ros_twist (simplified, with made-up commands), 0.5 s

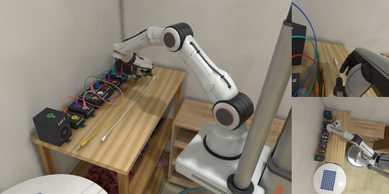R 705 -278 894, 8 -18 -98, -38 -91 13, 6, tips 25 47 155, 25 87 157, 9 61 105, -14 57 94, -30 56 84. Base. Camera -112 773 1620, 50 -67 -55, -80 -60 1

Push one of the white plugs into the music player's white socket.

twist: {linear: {x: -0.007, y: -0.118, z: -0.024}, angular: {x: -0.14, y: -0.40, z: -0.92}}
gripper: {position: 0.006}
thumb: {thumb_x: 0.000, thumb_y: 0.000, thumb_z: 0.000}
index: {index_x: 0.000, index_y: 0.000, index_z: 0.000}
middle: {middle_x: 0.000, middle_y: 0.000, middle_z: 0.000}
ring: {ring_x: 0.000, ring_y: 0.000, ring_z: 0.000}
little: {little_x: 0.000, little_y: 0.000, little_z: 0.000}
cmd_vel: {linear: {x: 0.000, y: 0.000}, angular: {z: 0.000}}
